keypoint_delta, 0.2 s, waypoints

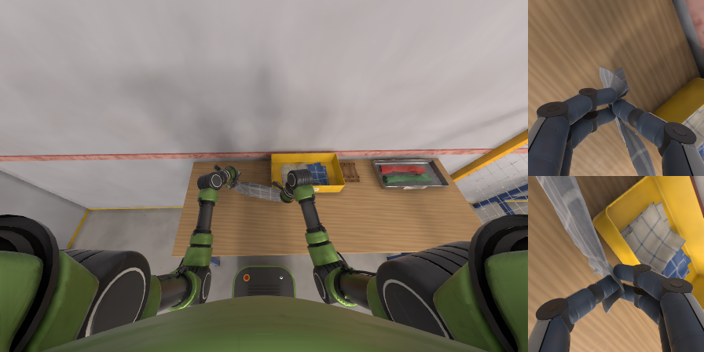R 115 796 400, 7 86 50, 49 -46 74, 0, tips 0 -5 141, 12 6 144, -12 6 144. L -151 796 462, 7 95 30, 63 -27 73, 0, tips 0 5 141, 12 -8 144, -12 -6 144. Base. Head 0 58. Camera 978, 0 85 53, 100 0 0

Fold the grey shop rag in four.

R504502512499497506497496507t500519489i500484492m500484492 L502501495496498508498499507t500481489i500518491m500515492 B500500500
